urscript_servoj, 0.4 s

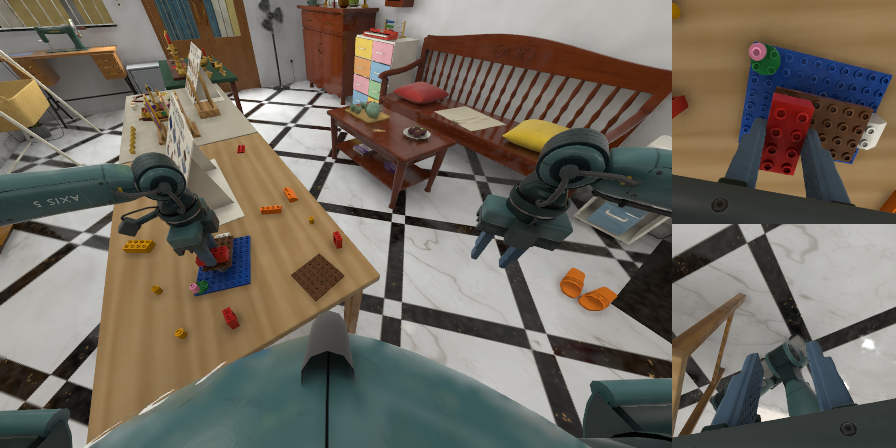R joints 104 74 -104 125 -87 87 -104, 358 -307 145, -1 0 -100, -45 -89 0, 39. L joints 96 60 -108 111 -92 77 -25, 422 274 87, 1 1 -100, 97 23 1, 31. Torso joints 312. Base. Head -1 46. Camera 110 -2 501, 69 -2 -72, -3 -100 0
servoj([1.8149, 1.3001, -1.8207, 2.1761, -1.5228, 1.5266, -1.8099]) # right
rq_move(166) # right
servoj([1.6837, 1.0484, -1.8808, 1.9444, -1.6051, 1.3524, -0.4445]) # left
rq_move(184) # left
set_torso([0.312])
set_base([0.000, 0.000, 0.0000])
set_head([-0.0258, 0.8037])

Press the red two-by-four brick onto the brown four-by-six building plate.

servoj([1.6607, 1.0401, -1.8876, 1.9319, -1.6230, 1.3306, -0.4459]) # left
rq_move(255) # left
set_base([0.000, 0.000, 0.0001])
